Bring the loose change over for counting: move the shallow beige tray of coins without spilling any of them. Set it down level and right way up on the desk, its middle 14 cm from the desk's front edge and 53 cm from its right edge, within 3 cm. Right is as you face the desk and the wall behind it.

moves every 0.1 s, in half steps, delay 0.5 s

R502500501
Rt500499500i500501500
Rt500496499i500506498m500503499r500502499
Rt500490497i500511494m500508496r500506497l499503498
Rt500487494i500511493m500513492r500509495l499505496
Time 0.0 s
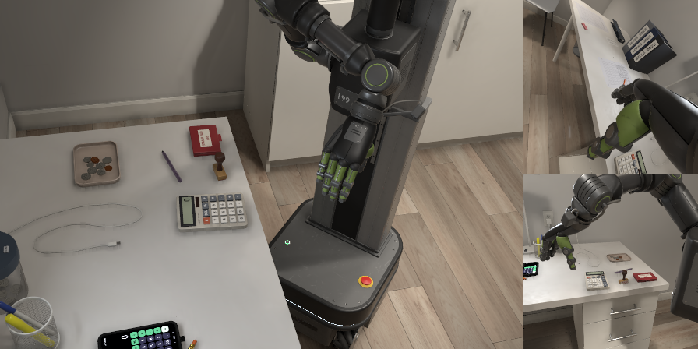C544 R555717479500600500448500414084t516498613i525600610m507602614r489602610l471598591e516661561

Rt500488495i500512492m500512492r500513492l497511491
Rt500492496i500507495r500509494l498510492
Ri500504497m500504497
Rr500503497
Rl499503497
R492500504l499503497
R478504509500502500500l499503497
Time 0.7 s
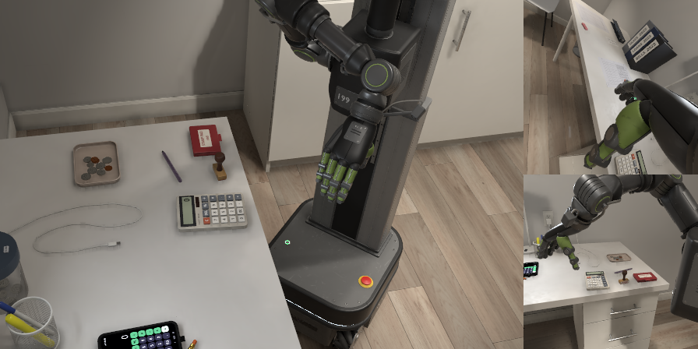C544 R555717479500600500448500414084t516486609i525611603m507613608r489610606l470601589e516661561

R453508519500506500500
R428514531502510501500
R410518539502514501500
R399522543502516501500
R396522544503518502500
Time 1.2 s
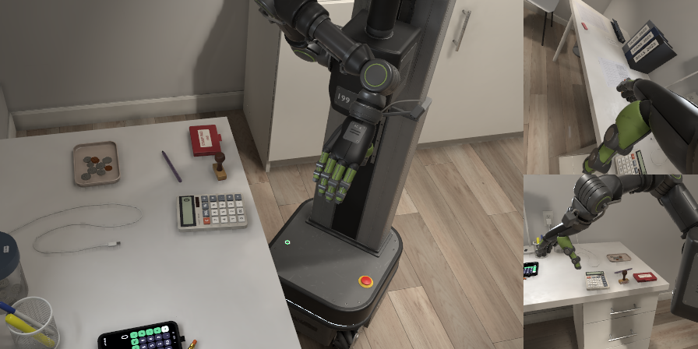C544 R554718480500600500449500414084t516483607i525615600m507617605r488617600l468608583e515661561

R395522545503518502500
R396522544503518502500
R396522544503518502500
R393522544503518502500
R395522545503518502500
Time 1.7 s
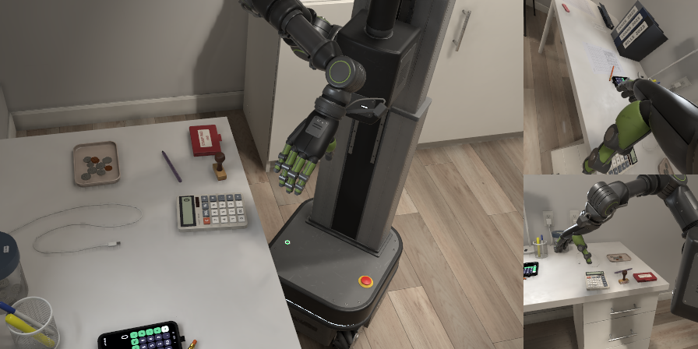C544 R534722488500600501440500420084t516483607i525615600m507617605r488617600l468610581e505662571

R396522544503518502500
R396524544503518502500
R396522544503518502500
R399522543503518502500
R396522544503518502500
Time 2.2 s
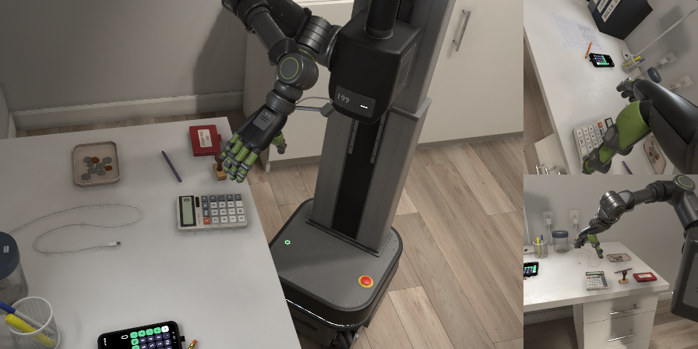C544 R507728499499600503429501430084t516483607i525615600m507617605r488617600l468610581e493668586

R394522542503518502500
R396522544503518502500
R396522544503518502500
R396522544503518502500
R396524544503518502500
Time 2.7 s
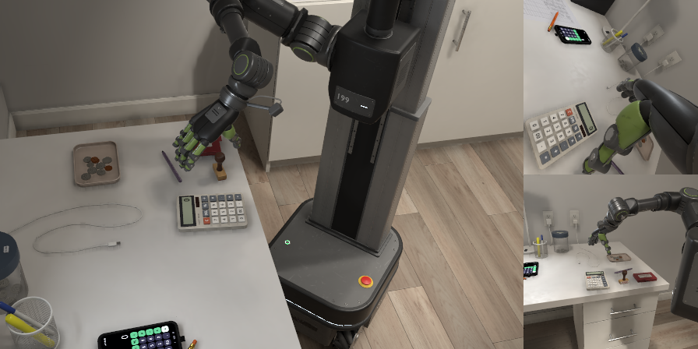C544 R481734510499600505419502442084t516483607i525615600m507617605r488617600l468610581e486678600

R397526542503518502500
R397530542503518502500
R399534543502518504500
R400540542502518504500
R401546540502518504500
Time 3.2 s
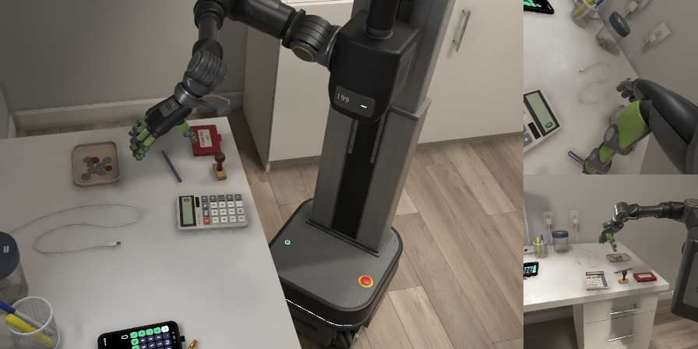C544 R455740521499600508411503454084t516483607i525615600m507617605r488617600l468610581e484688609

R405548538503516502500
R412552536500514503500
R417554532
R432550526499504502500
R454536517
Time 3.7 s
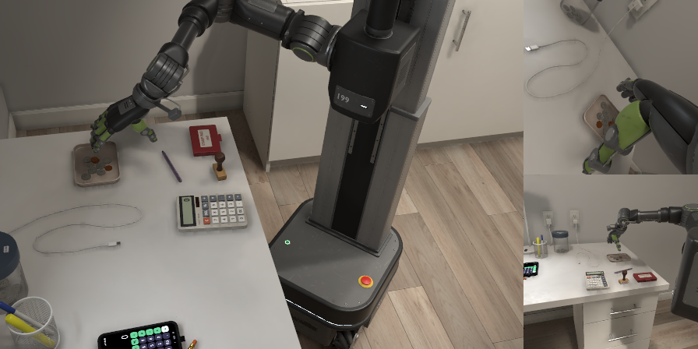C544 R429749532499599510405503469084t516483607i525615600m507617605r488617600l468610581e483693610

R477520507
hold
hold
hold
hold
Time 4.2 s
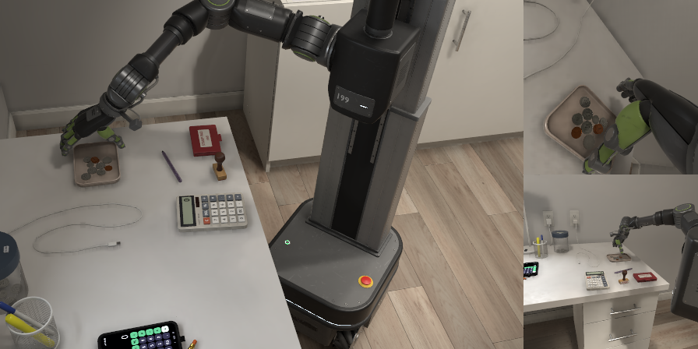C544 R409762541500599512403503477084t516483607i525615600m507617605r488617600l468610581e481694603

hold
hold
R503496500
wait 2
R504498501
R512504501
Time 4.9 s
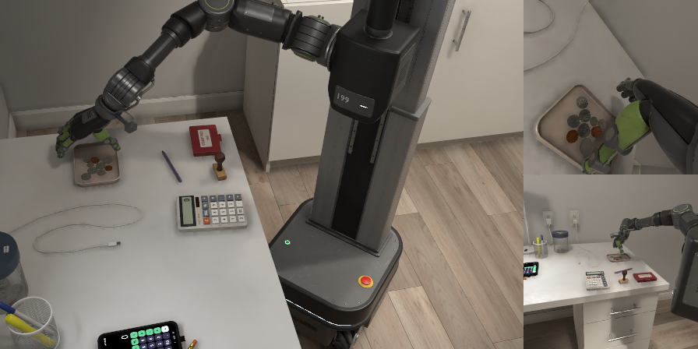C544 R407764542500599511403502476084t516483607i525615600m507617605r488617600l468610581e481694601

R520514503502500501500
R520526503502498501500
R516536502
R509538502
R504532501
R503524500
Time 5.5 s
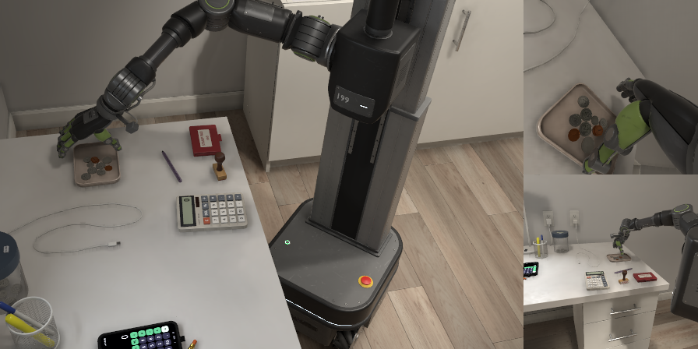C544 R408764542499599511403502476084t516483607i525615600m507617605r488617600l468610581e481694602

R503520500
R503512500
hold
R502500501
hold
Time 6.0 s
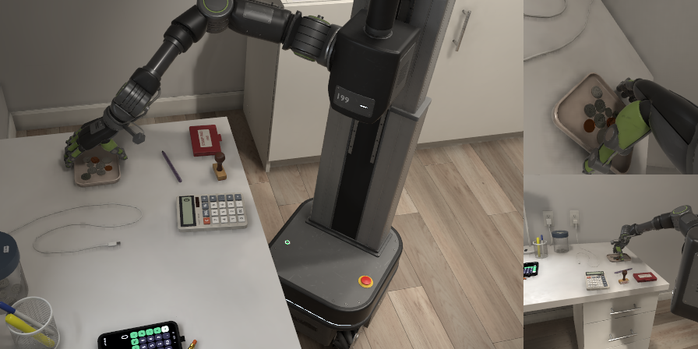C544 R411772542499599512403502475084t516483607i525615600m507617605r488617600l468610581e481696602

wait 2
R500502500t500504500i500496502m500497502r500498502l501497503
R500504500t500506501i500494504m500495504r500495504l501495504
Rl501495504
Rt501505502i500500501m500494504r500495503l501496504
Rt501505502i500502498m500492504r500495503
R502504501t501503501i500498501m500496501r500495503l501497502
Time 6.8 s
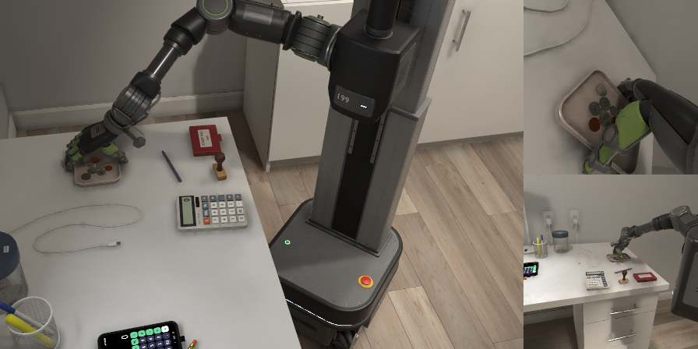C544 R411775542499599512403502476084t516482607i525615600m507617605r488617600l468610581e480696601

R502498501t500508502i500495502m500495501r500496503
R502486501t500513504i500493504m500494502r500499501
R503464500t500514504r500497501
R503446500i500494503m500496502r500494503l500499501
R504440498t500513503r500494502
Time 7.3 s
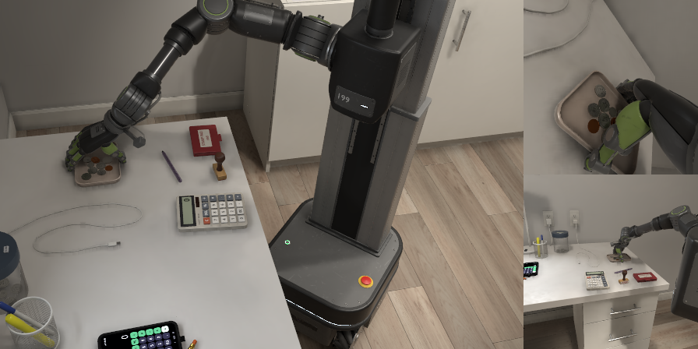C544 R410774542498599511403501475084t516485607i525612603m506616608r489611605l469604586e480696600

R503450500r500496502
R503470500r500495502
Rr500497501
Rr500496502
hold
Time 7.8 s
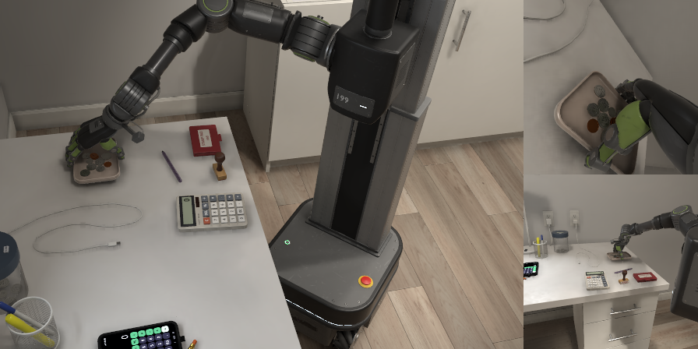C544 R410769542499599512403502476084t516488608i525610604m506611609r489610606l470602588e481695603

hold
R512496491
R521496479r500494503
R539494459e498498486
R553494445e500490477
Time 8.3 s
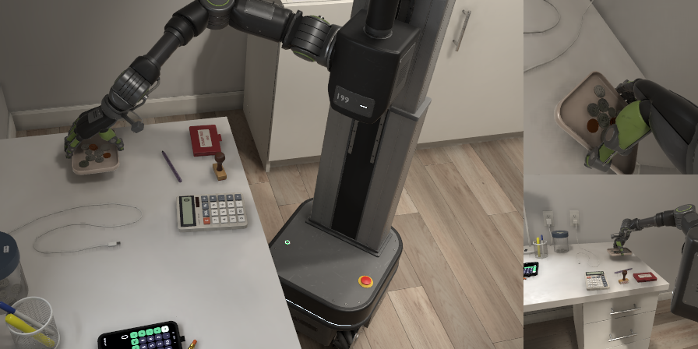C544 R411763542499599512403502476084t516488608i525610604m506610610r488610606l470601589e481694604

R569496430
R578496421
R583496415
R584496413
R583496412
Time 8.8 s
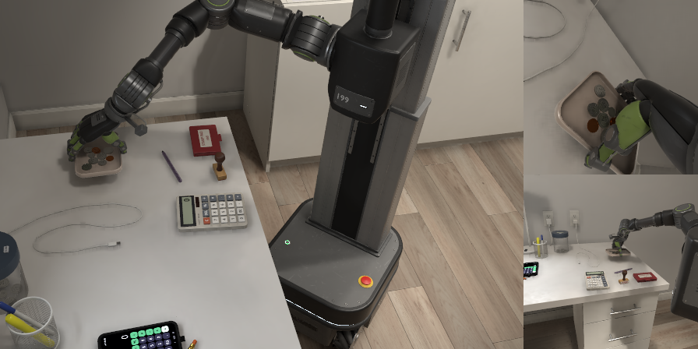C544 R414763538499599512403502476084t516488608i525610604m506610610r488610606l470601589e481694603

R583496415
R583494415t498512502
R583494415
R583494415500502500500
R583496415
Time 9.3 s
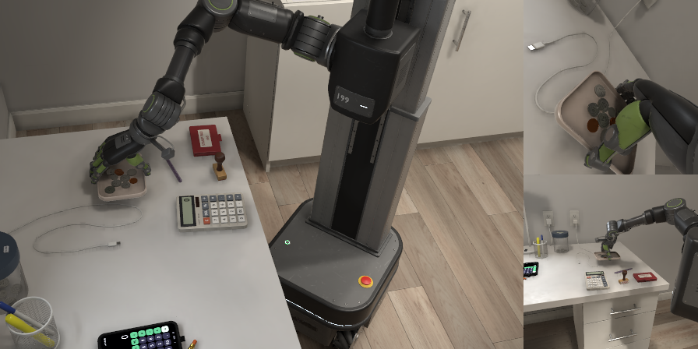C544 R432763519499599512403502476084t516488608i525610604m506610610r488609606l470601589e482688590

R583496415
R583496415
R581496414
R581496414
R582502417497500500500
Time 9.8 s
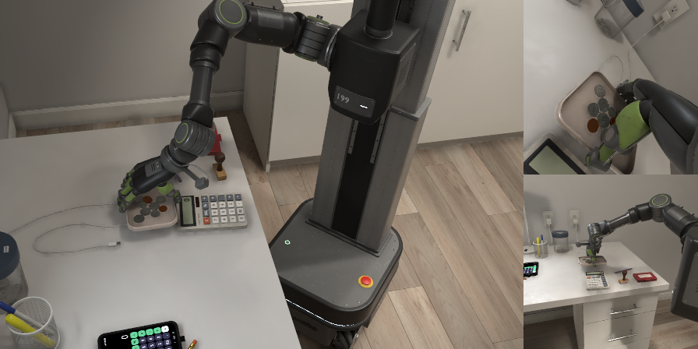C544 R452763497499599512403502476084t516489608i525610604m506610610r488610606l470601589e487686571

R579510420
R568526431
R554536446
R532540469
R513536487t499511502r501493503
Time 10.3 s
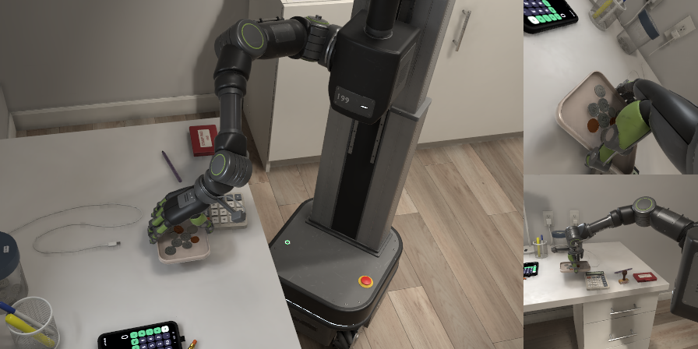C544 R471763476499599513403502477084t516489608i525610604m506610610r488610606l470601589e499689551

R501528498
R500520500
R502510501
hold
hold
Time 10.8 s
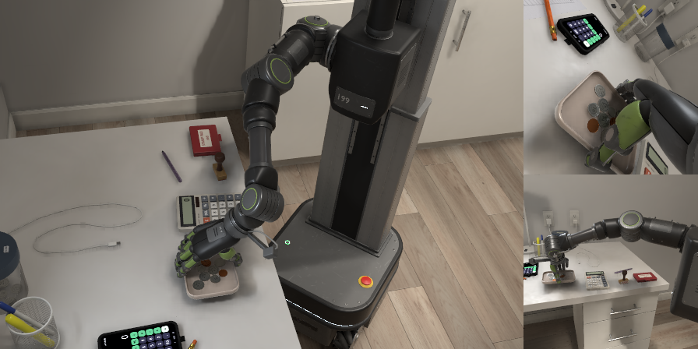C544 R486770460499599512403502477084t516489608i525610604m506610610r488610606l470601589e514701538

hold
R502504501501500498500t499506501i500497501m500499500r500496502
R502502501t500501500i500500501m500501500r500499500
R500500503t500499499i500501499m500501499r500501499l500501499
R500496503t500498499i500501499m500502499r500501499l500502499
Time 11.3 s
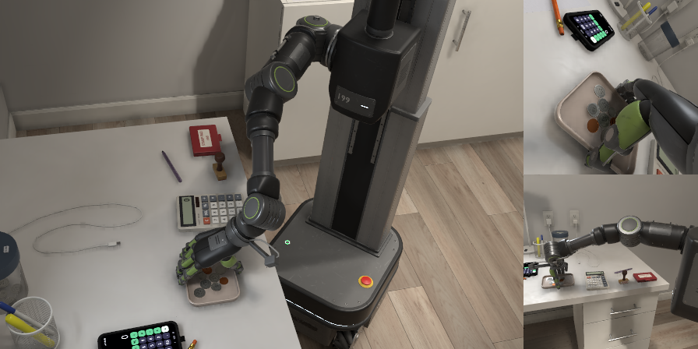C544 R486774460498599511403501477084t516489608i525610604m506611609r489610606l470601589e515705537

R500488503t500497499i500501498m500502498r500502499l499503498
R502476501t500497499i500503498m500503498r500503498l499503498
R502462501t500494499i500504497m500504497r500506495l498506494
R502450501t500496499i500503498
R502436501t500498500i500501499
R502426501m500501499l499505496
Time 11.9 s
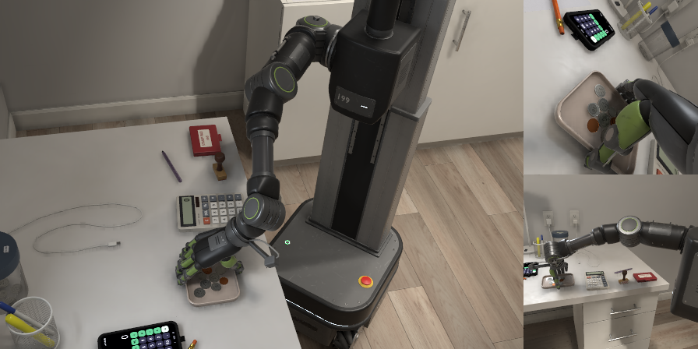C544 R486774460498599512403501477084t516487608i525612603m506612609r489611605l470601588e515705537

R502436501l500503497
R502452501l500503497
Rr500499500
R502490501
hold
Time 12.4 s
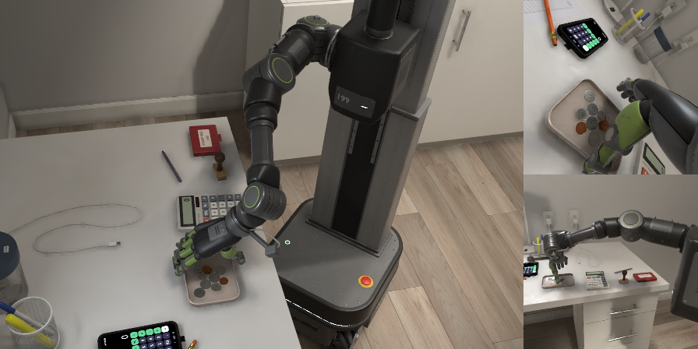C544 R486764460499599511403501477084t516482607i525616600m506616605r488617600l468607584e514699538

hold
hold
hold
hold
hold
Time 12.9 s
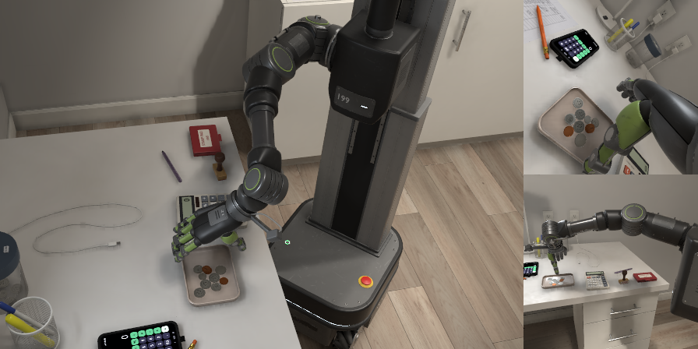C544 R486755460499599512403502477084t516482607i525616600m506617605r488617600l467610580e513694539

hold
hold
hold
hold
hold
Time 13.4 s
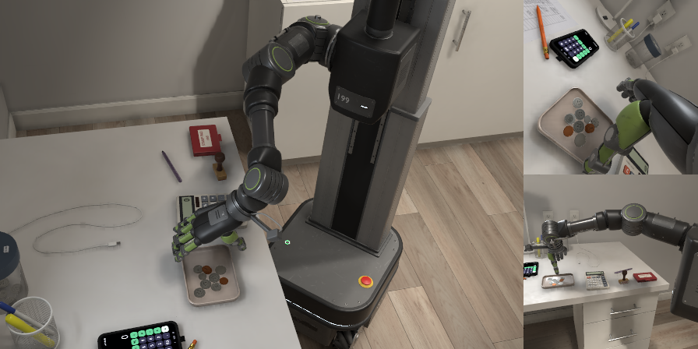C544 R486755460499599512403502477084t516482607i525616600m506617605r488617600l467610580e513694539

hold
hold
hold
hold
hold
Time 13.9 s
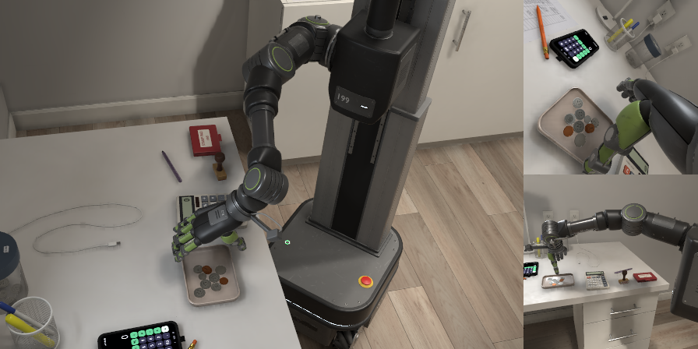C544 R486755460499599512403502477084t516482607i525616600m506617605r488617600l467610580e513694539

done
